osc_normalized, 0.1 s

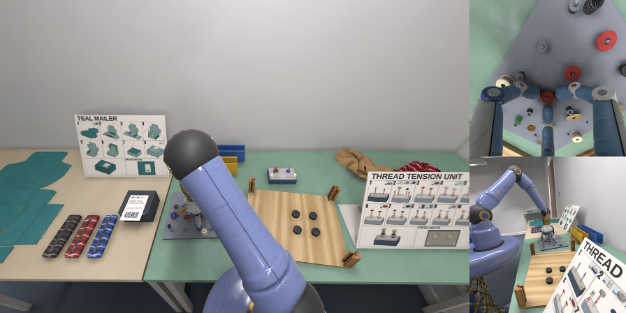R 484 127 17, -1 -1 -100, 99 -11 -1, 29, tips 0 -22 133, 19 11 132, -19 11 132. Base. Camera 19 126 789, 69 -22 -69, -31 -95 0

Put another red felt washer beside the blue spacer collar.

[0.000, 0.000, 0.000, 0.000, 0.000, 0.000, 0.61, 0.000, 0.006, -0.001, -0.006, -0.003, 0.000, 0.006, -0.003, 0.000, 0.000, 0.000, 0.000]
